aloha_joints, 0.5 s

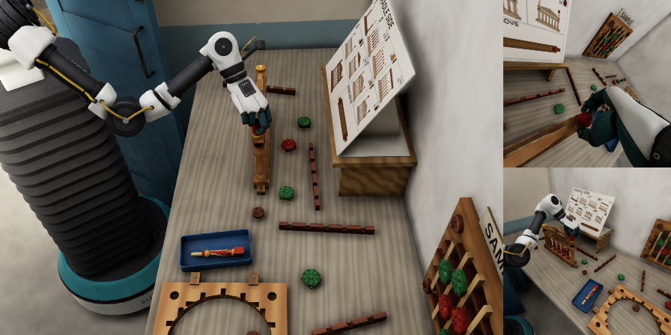R joints 27 30 88 -8 -106 70, 464 -523 244, 1 0 -100, 10 -100 0, 25, tips 16 25 124, 24 65 125, 6 66 125, -10 41 57, -22 41 51. Torso joints 448. Base. Camera 42 -1302 1024, 31 61 -73, 86 -51 -6
[0.477, 0.530, 1.533, -0.147, -1.845, 1.214, 0.26, 0.016, 0.025, 0.124, 0.024, 0.065, 0.125, 0.006, 0.066, 0.125, -0.010, 0.041, 0.057, -0.022, 0.041, 0.051, 0.448, 0.000, 0.000, 0.000]

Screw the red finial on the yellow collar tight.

[0.583, 0.461, 1.383, -0.289, -1.945, 1.376, 0.10, 0.016, 0.034, 0.122, 0.023, 0.060, 0.124, 0.006, 0.059, 0.123, -0.011, 0.042, 0.056, -0.021, 0.041, 0.051, 0.448, 0.000, 0.000, 0.000]
